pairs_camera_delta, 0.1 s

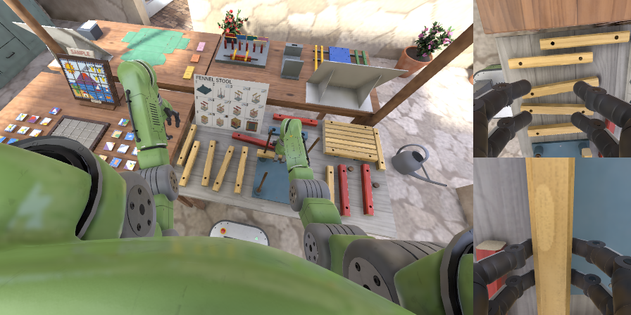R 226 -7 933, 0 45 89, -19 88 -44, 27, tips 19 -21 145, 18 22 146, -18 22 146, -18 -21 146. L -274 -115 703, 0 44 90, 31 -85 42, 42, tips 18 29 147, 18 -29 147, -18 -29 146, -18 29 147. Base. Camera 911, 0 -44 -90

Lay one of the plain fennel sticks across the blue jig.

R: position x=+1 y=+3 z=+6 rotation rx=+0.6 ry=+0.1 rz=+0.0 grip=-15 thumb thumb_x=+0 thumb_y=+30 thumb_z=-15 index index_x=+0 index_y=-43 index_z=-25 middle middle_x=+0 middle_y=-44 middle_z=-25 ring ring_x=+0 ring_y=+43 ring_z=-24 | L: position x=+0 y=+0 z=+0 rotation rx=+0.0 ry=+0.1 rz=+0.0 grip=-1 thumb thumb_x=+0 thumb_y=+0 thumb_z=+0 index index_x=+0 index_y=+0 index_z=+0 middle middle_x=+0 middle_y=+0 middle_z=+0 ring ring_x=+0 ring_y=+0 ring_z=+0 | base forward=+0 left=+0 turn_left=+0.0
